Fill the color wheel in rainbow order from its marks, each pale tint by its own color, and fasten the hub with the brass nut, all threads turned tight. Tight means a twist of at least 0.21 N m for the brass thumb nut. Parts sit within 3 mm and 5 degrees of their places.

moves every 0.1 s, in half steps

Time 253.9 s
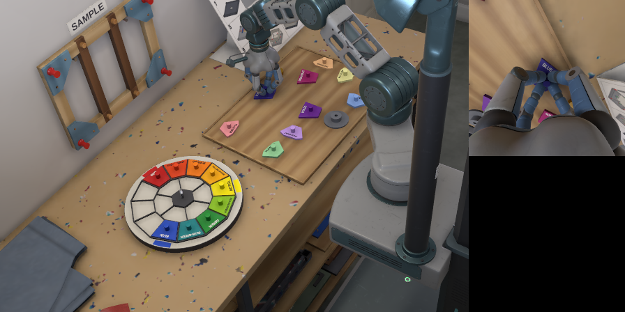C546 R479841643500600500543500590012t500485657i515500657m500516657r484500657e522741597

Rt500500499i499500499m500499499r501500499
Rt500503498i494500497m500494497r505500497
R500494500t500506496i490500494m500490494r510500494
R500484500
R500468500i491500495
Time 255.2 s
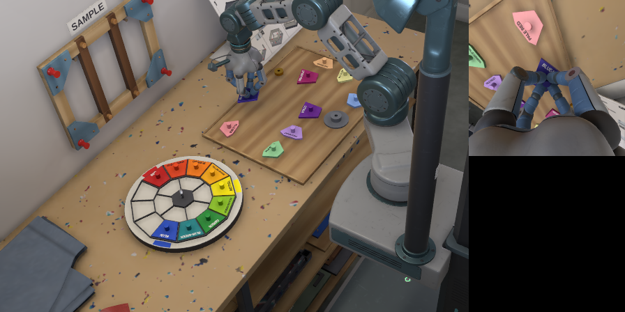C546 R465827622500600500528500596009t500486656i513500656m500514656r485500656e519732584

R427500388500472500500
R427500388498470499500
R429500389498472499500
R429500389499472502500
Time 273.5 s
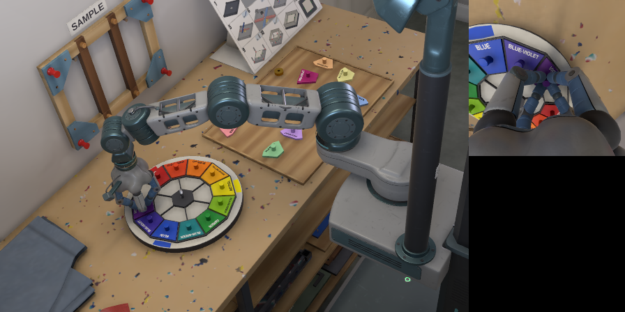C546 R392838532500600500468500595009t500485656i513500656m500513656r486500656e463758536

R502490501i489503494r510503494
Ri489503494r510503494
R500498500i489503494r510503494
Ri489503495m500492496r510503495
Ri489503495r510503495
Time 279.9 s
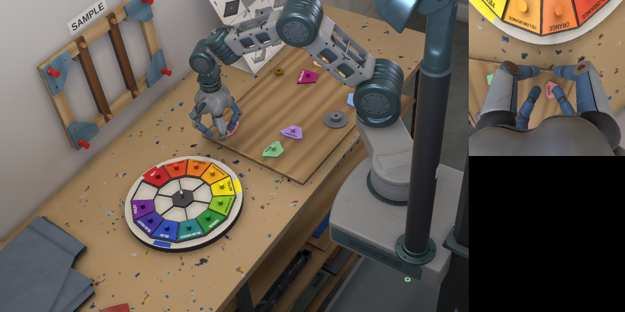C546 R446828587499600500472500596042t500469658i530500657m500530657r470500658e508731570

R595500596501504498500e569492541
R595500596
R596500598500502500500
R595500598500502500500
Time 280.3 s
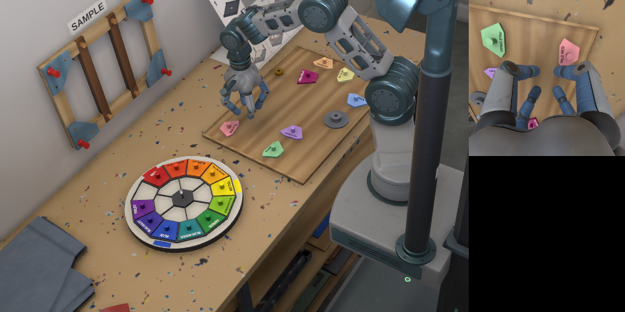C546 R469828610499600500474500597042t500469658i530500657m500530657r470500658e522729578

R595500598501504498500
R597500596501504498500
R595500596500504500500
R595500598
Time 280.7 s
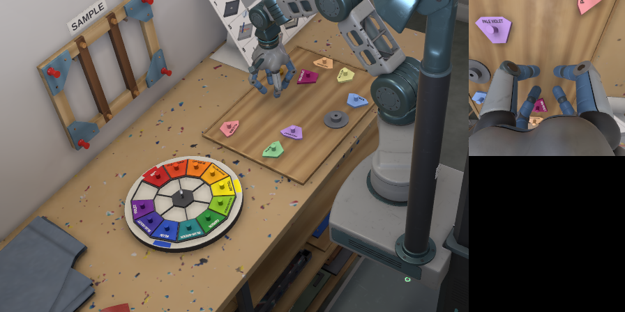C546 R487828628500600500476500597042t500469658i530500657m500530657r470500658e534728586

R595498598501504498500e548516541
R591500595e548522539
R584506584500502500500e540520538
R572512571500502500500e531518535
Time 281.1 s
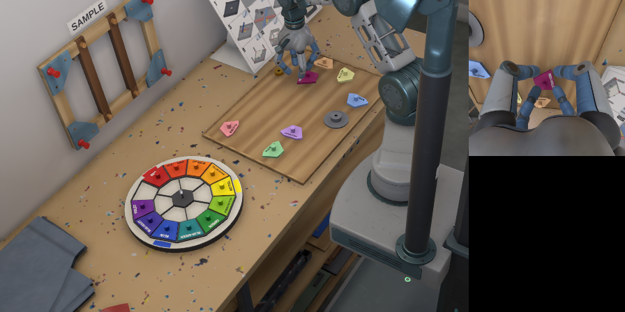C546 R508829650500600499478501598042t500469658i530500657m500530657r470500658e544732595

R550522552
R533528534502502501500
R517528518
R506522506
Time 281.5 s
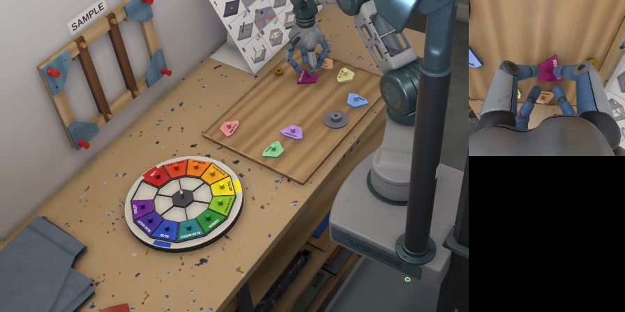C546 R514834656500600499479500598042t500469658i530500657m500530657r470500658e547736601

R500514500
R498508499
R498502499
hold
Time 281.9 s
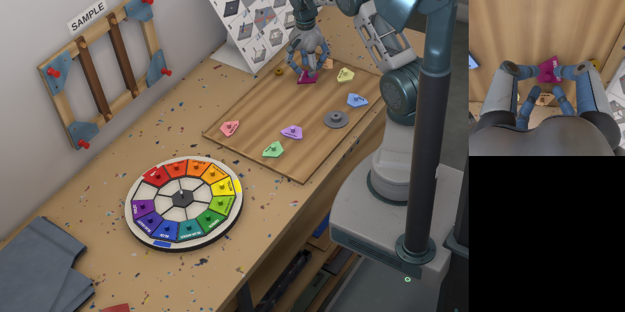C546 R514836656500600500479500598042t500469658i530500657m500530657r470500658e546737601

hold
R498516499t500513500i488500500m500489500r512500500
R496530501
R496528501t500513500i488500500m500488500r513500500
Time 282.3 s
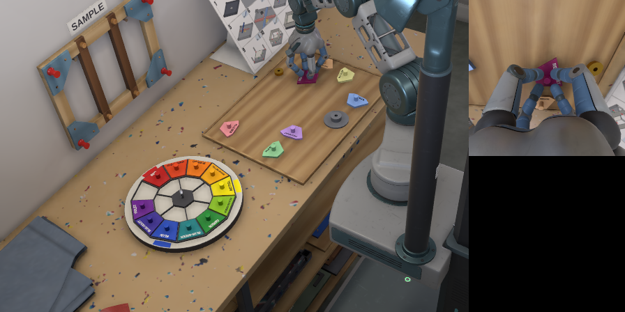C546 R514839656500600500479500598026t500479658i523500658m500523657r478500658e545738602

R498516499i494500500m500495500r506500500
R500506500t500505500i495500500m500495500r506500500
R500502500t500502499i498500499m500499499r502500499
Rt500505497i494500497m500494497r507500496
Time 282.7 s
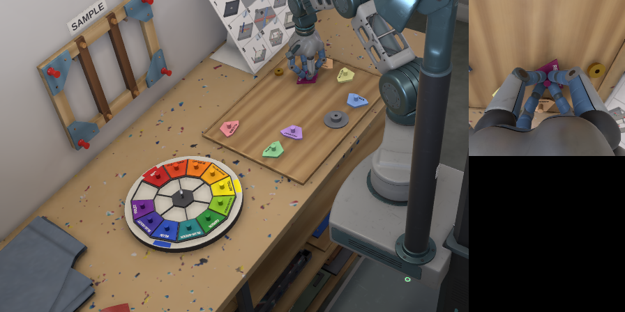C546 R513841657500600500479500598012t500486658i516500657m500517657r485500658e545739603

Rt500508496i490500495m500490495r511500494
Rt500508496i488500494m500488494r512500494
Ri489500495m500489495
R500492500t500504498i493500497m500493497r507500497
R500482500i494500497
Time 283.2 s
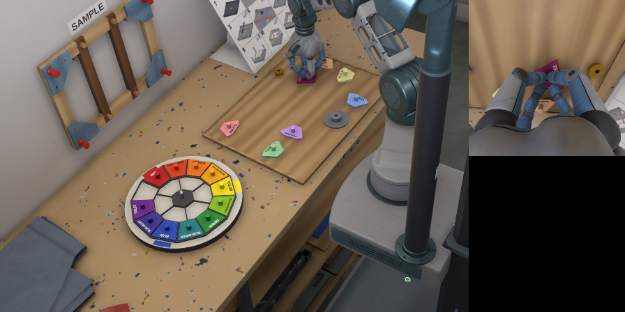C546 R513841656500600500479500598009t500487657i514500657m500515656r486500657e545739603

R500468500
R497456497
R487448487
R473450474
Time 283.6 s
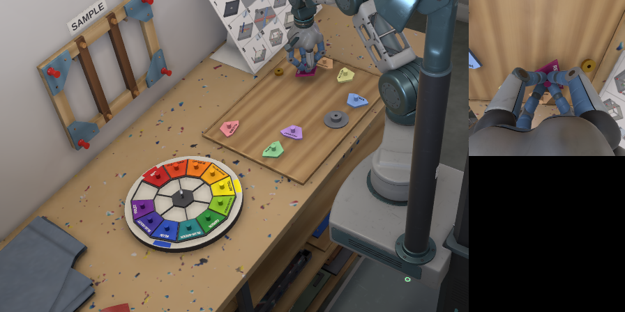C546 R512832656499600500479500598009t500487657i514500657m500516657r486500657e546735600

R453462457
R436476444
R420488428e465486466
R407496416e457490463
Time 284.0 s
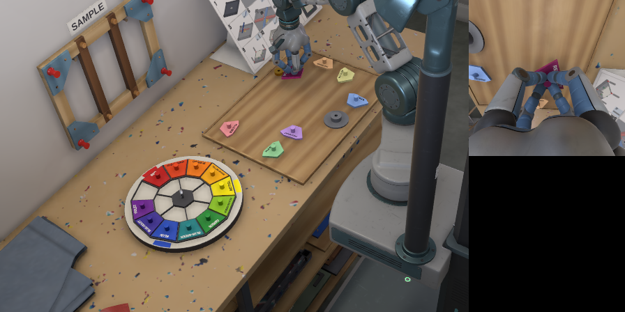C546 R502827646500600500479500598009t500487657i514500657m500516657r486500657e540730593

R403500410e450494465
R401500409t500505498i491500496m500491496r509500496e448496464
R401500409t500506497i490500495m500489495r510500495e446498466
R401500409500500500500r511500495e441502466
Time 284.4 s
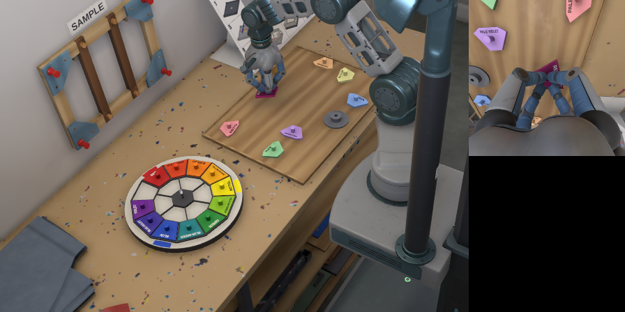C546 R479826625500600500479500598009t500487657i514500657m500515657r486500657e530729585

R400500411
R402502412
R403500410
R401500409t500505498i491500496m500491496r509500496
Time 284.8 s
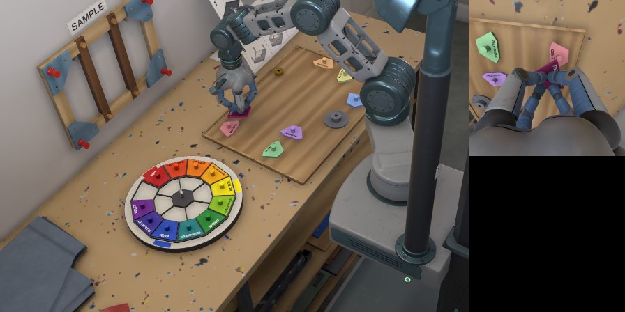C546 R458827606500600500479500598009t500487657i514500657m500515657r486500657e516730577

R401500409t500506497i490500495m500490495r510500495
R401500409t500505497i491500495m500491495r509500495e433522461
R402498412t500504498i493500496m500493496r507500496e433528461
R403500410t500505498i492500496m500491496r508500496
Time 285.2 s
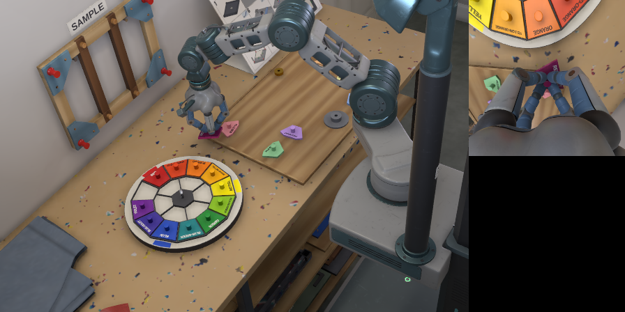C546 R437826587500600500479500598009t500487657i514500657m500515657r486500657e502735569

R401502409t500504499i493500497m500493497r507500497
R401502409t500504498
R402500412
R402500412
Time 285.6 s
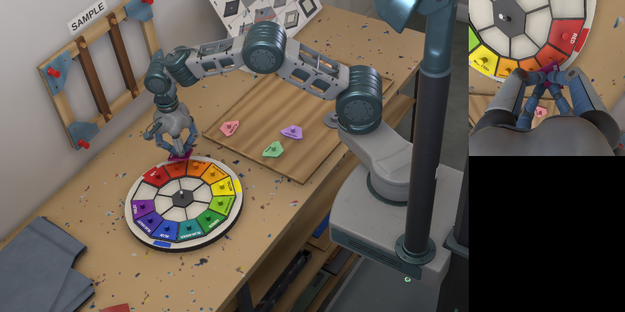C546 R416827568500600500480500598010t500487657i514500657m500515657r486500657e485741559

R406500413m500492496r508500496
R413502419
R429512435r507500496e438554453
R446522451t500505498i492500496m500491496r508500496
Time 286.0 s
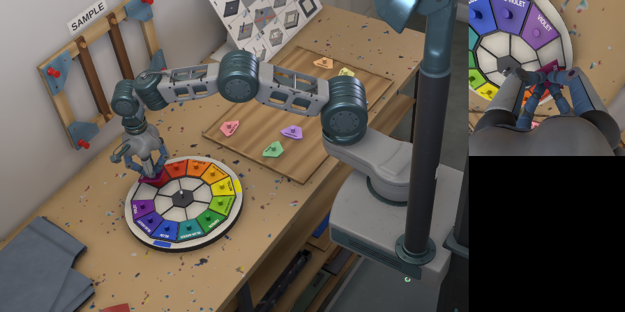C546 R398828550500600500479500598010t500487657i514500657m500515657r486500657e469752547

R467530471t500506497i491500495m500490495r510500495
R482530484i489500494m500489494r511500494
R491526495t500504498i493500496m500492496r507500496
R498520499r507500497
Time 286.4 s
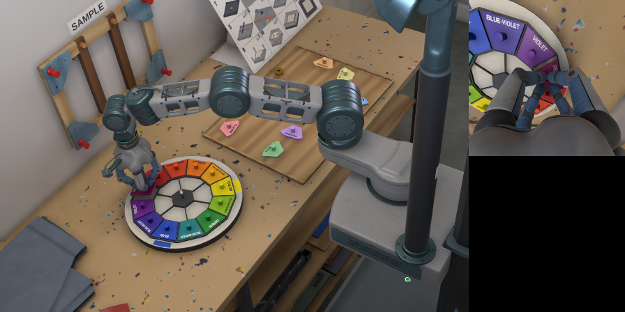C546 R393834546500600500480500598009t500487657i514500657m500515657r486500657e464758543

R500512500i493500497
R502506501
hold
hold
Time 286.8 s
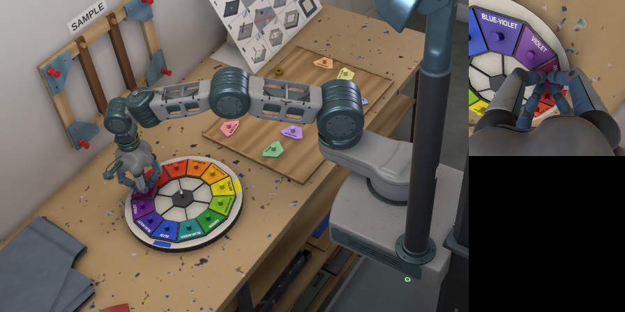C546 R393836546500600500479500598009t500487657i514500657m500515657r486500657e464758543

R500500500
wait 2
R500504500
R501508498
R501512498
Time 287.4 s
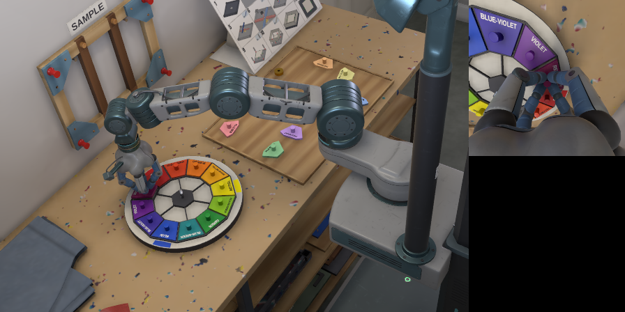C546 R393836546500600500479500598009t500487657i514500657m500515657r486500657e464759543

R502512501
R502510501
R500508500
hold
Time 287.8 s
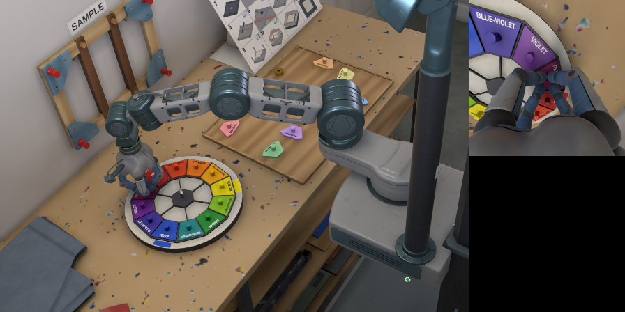C546 R393838546500600500479500598009t500487657i514500657m500515657r486500657e464759543

R500504500
Rt500505497i491500495m500490495r509500495
Ri490500495m500489495r510500495
Rt500506497i489500494m500489494
R500502500t500503499i495500498m500494498r505500498
R500500500t500500501i501500500m500501500r500500501
R500494500t500498500i503500500m500502500r498500500
R500486500t500496500i504500500m500504500r496500500
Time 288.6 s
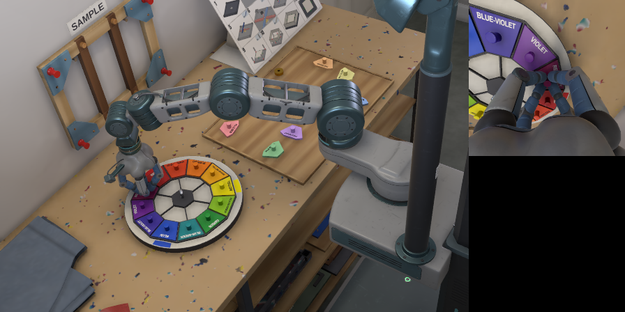C546 R393838546500600500479500598012t500486657i516500657m500517657r485500658e464759543

R500474500t500488500i510500500m500510500r489500500
R502460501t500483500i513500500m500515500r484500500
R506458508t500488500m500510500r488500500
R517466518
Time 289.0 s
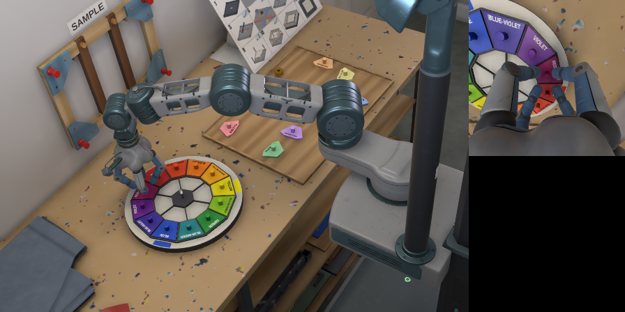C546 R394831547500600500479500598040t500470657i528500657m500529657r472500657e465755544

R533480536
R550492552e545470542
R566498570e556468554
R580500585e567460559
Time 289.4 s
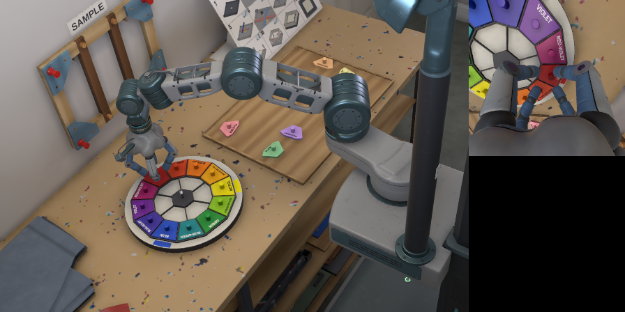C546 R403829557500600500479500598042t500470657i530500657m500530657r470500657e474749552

R588498591e571458561
R591500595e573464559
R591500595
R591500595
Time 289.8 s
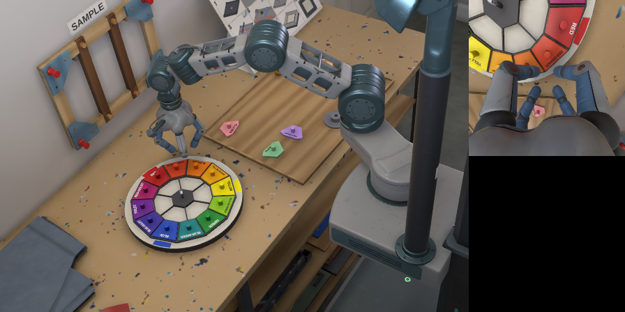C546 R420829574499600500479500598042t500470657i530500657m500530657r470500657e490740564

R589498594
R589498594
R583502588
R574508578
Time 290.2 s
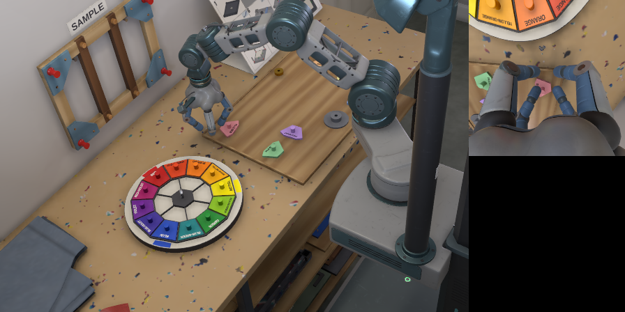C546 R441829596499600500479500598042t500470657i530500657m500530657r470500657e504735574

R558516561e538504531
R541524543
R524528524
R510528509
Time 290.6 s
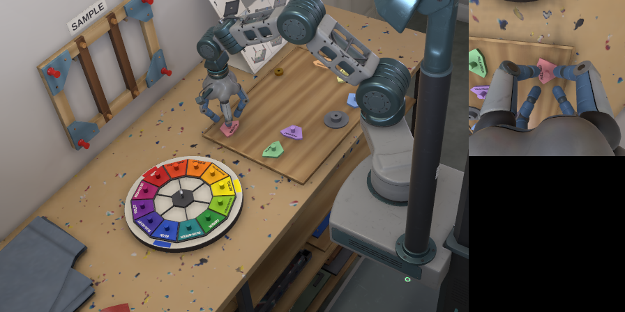C546 R450832606500600500479500598042t500470657i530500657m500530657r470500657e509736579

R501520503
R502510501
R500504500
hold
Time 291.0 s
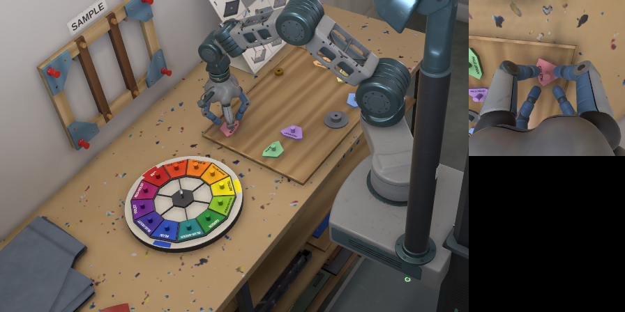C546 R451836607500600500479500598042t500470657i530500657m500530657r470500657e509737579

hold
hold
R499514497t500511500i489500500m500489500r511500500
R499528497
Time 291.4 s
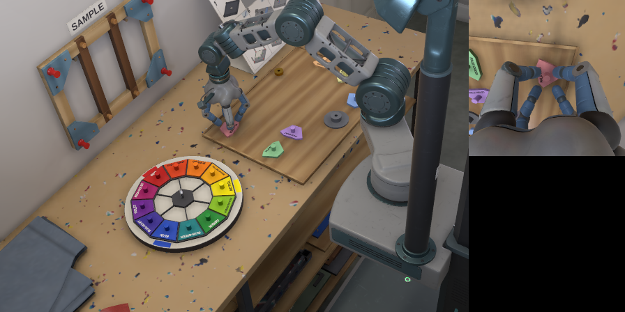C546 R451838606500600500479500598031t500475657i525500657m500525657r474500658e508738579

R499528497t500512500i489500500m500489500r512500500
R500518500t500501499i499500499m500498499r502500499
Rt500504498i494500497m500494497r506500497
Rt500504500i496500500m500496500r505500500
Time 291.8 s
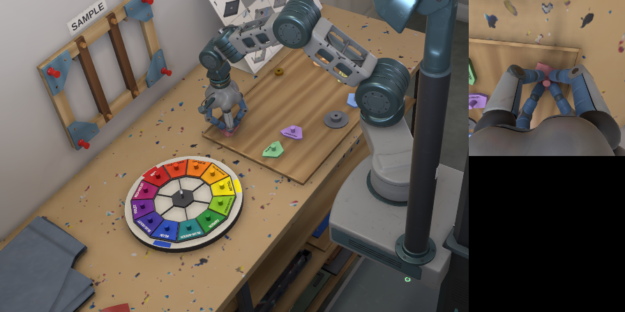C546 R450841606500600500479500598019t500481656i519500656m500519656r481500656e507739580

Rt500503501i498500501m500498501r503500501
Rt500502502i499500502m500499502r502500502
Rt500499500i501500500m500501500r499500500
Rt500503498i496500498m500496498r504500497
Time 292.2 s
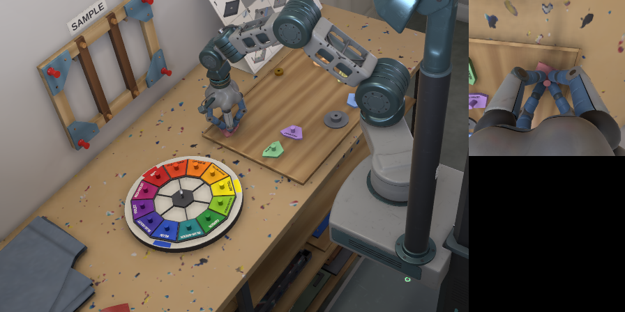C546 R450841606500600500479500598014t500484658i517500657m500517657r484500657e507739580

R500494500t500506496i492500495m500491495r509500495
R500484500t500507496i489500494m500489494r511500494
R501468498t500506497i491500495r510500495
R499454497m500491496
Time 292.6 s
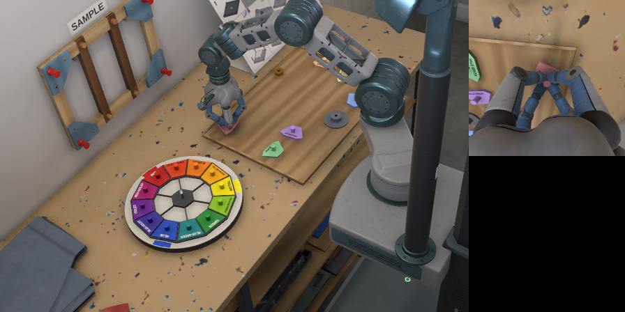C546 R450837606500600500479500598009t500486656i515500656m500514656r486500656e508738579

R494448492500496500500t500505498
R487450483500488500500
R478462470501470498500
R471476459501450498500
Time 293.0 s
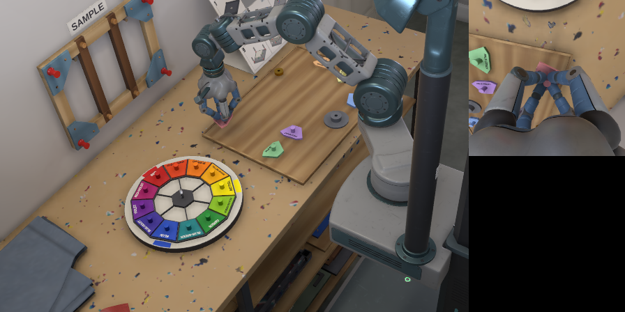C546 R448828603500600500469500595009t500486656i515500656m500514656r486500656e509734576

R462490448498432499500
R458496440498420499500
R455500437500414500500e473514474
R456500435500410500500
